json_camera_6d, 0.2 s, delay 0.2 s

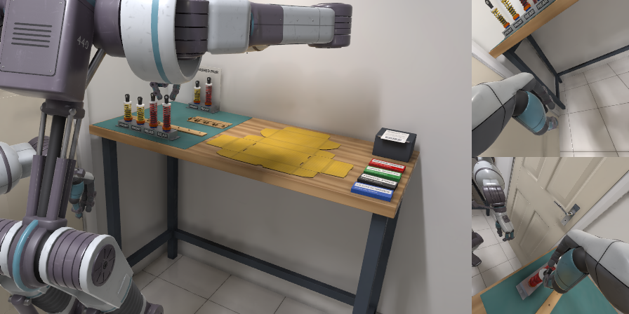R -240 -215 1412, -5 93 37, -100 -5 -1, 11, tips 22 36 153, 23 80 155, 9 54 93. L -478 163 1278, -6 93 37, -19 35 -92, 20, tips 22 -38 153, 30 -78 154, 6 -78 154. Base. Camera 1333, 6 -93 -36
{"right": {"position": [-0.240, -0.215, 1.412], "rotation": [-0.012, 0.373, -0.928, -0.999, -0.053, -0.008], "gripper": 0.011, "thumb": [0.022, 0.036, 0.153], "index": [0.023, 0.080, 0.155], "middle": [0.009, 0.054, 0.093]}, "left": {"position": [-0.478, 0.163, 1.278], "rotation": [0.981, 0.123, -0.153, -0.187, 0.349, -0.918], "gripper": 0.020, "thumb": [0.022, -0.038, 0.153], "index": [0.030, -0.078, 0.154], "middle": [0.006, -0.078, 0.154]}, "base": [0.000, 0.000, 0.000]}

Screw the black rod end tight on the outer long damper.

{"right": {"position": [-0.242, -0.215, 1.411], "rotation": [0.682, 0.297, -0.668, -0.730, 0.215, -0.649], "gripper": 0.008, "thumb": [0.022, 0.039, 0.152], "index": [0.023, 0.077, 0.154], "middle": [0.009, 0.055, 0.093]}, "left": {"position": [-0.478, 0.163, 1.278], "rotation": [0.981, 0.123, -0.153, -0.187, 0.349, -0.918], "gripper": 0.020, "thumb": [0.022, -0.038, 0.153], "index": [0.030, -0.078, 0.155], "middle": [0.006, -0.079, 0.154]}, "base": [0.000, 0.000, 0.000]}
